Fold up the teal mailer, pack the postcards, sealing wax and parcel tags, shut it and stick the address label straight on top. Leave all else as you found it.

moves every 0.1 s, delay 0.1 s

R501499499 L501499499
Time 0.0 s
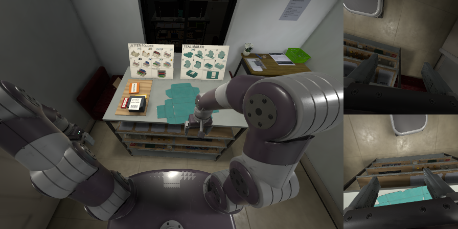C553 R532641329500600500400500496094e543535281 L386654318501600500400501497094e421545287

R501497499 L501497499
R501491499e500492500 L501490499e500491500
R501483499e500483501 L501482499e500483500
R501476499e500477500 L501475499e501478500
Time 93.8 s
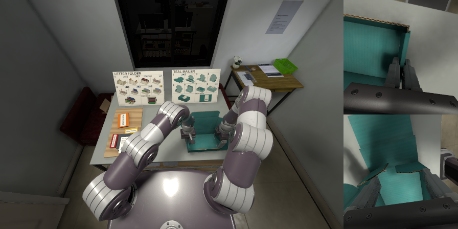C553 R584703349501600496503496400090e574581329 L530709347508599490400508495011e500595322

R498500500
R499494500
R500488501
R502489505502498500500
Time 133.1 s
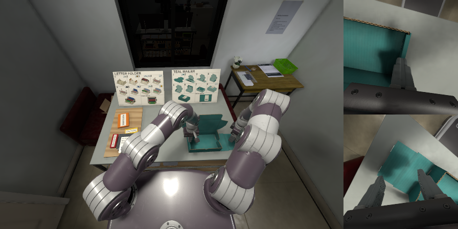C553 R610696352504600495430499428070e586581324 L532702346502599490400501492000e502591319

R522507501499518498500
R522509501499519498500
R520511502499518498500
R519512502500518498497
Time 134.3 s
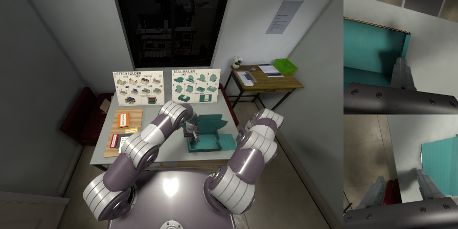C553 R633714354503599490400502493067e599607323 L532702346502599490400501492000e502591319

R499511501
R499507501
hold
hold
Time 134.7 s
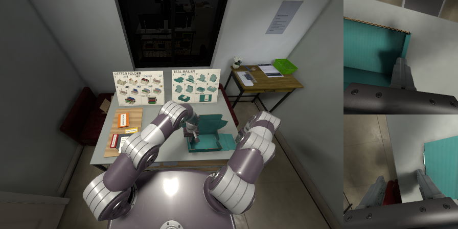C553 R634717354503599490400502493067e599612324 L532703347502600490400501492000e503591320

R498504500
R496503500
R492502500
R488500499499501501500
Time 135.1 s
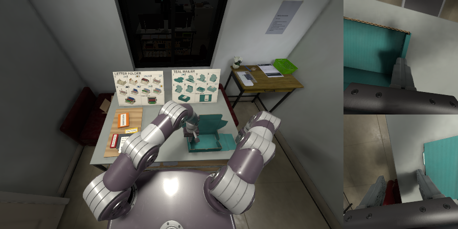C553 R633717354503599490400502493066e599611324 L532702347502600490400501492000e502591320

R488495499499501506500
R491489499499502512500
R490490499498502516500
R490494499499501515500e511509497
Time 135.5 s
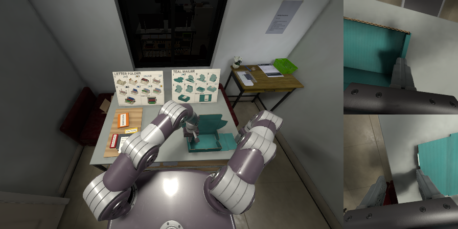C553 R630714353492599489401491495065e599610323 L531702346501600490400500492000e502591319

R491498498500501509500
R492501498500501504500
L500508500500501499500
R493502498
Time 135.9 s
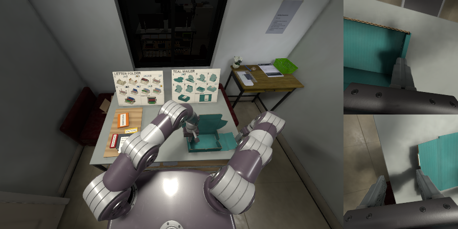C553 R628712353482598489402481496065e602611322 L531702346501600490400500492000e501591319

hold
hold
R492503499502500503500
R491504499505500505500
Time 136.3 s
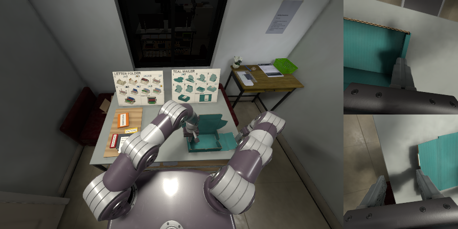C553 R628712353481598490402481496065e602611322 L531702346501600491400501493000e502591319

R489504499510500507500
R485504499513500510500
R480503499513499513500
R476501499511498513500
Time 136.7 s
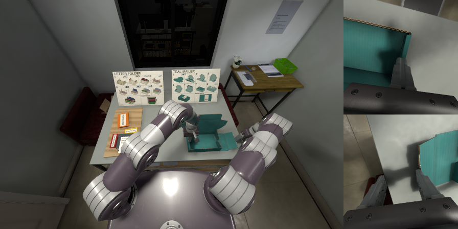C553 R626712354471596506404472492064e605609319 L531702347501600491400500493000e501591319

R474497499509498511500
R478490500507499508500
R482491499504499505500
R487494499502499503500
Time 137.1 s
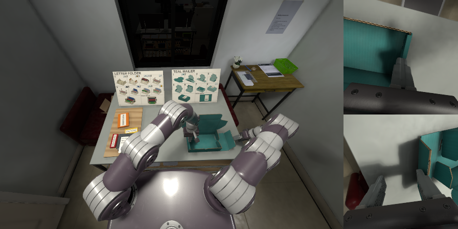C553 R617710354458589516410460486066e608607316 L532702346501600491400501493000e502591319

R491498499
hold
R496501499501499501500
hold
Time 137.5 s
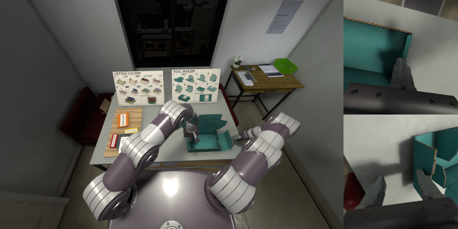C553 R615709353456588517410458485067e607604316 L532702346501600491400501493000e502591319

R499500500
R498499500
R496497500498499500500
R492493501496499501500
R485487502494499501500
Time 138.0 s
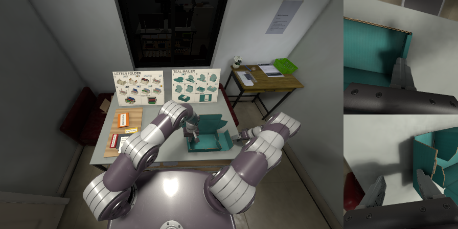C553 R614708353456588516411458485067e607604316 L532702346501600491400501493000e502591319

R479483502492499500500
R474484500491499500500
R472487499490500500500
R471492498490500500500
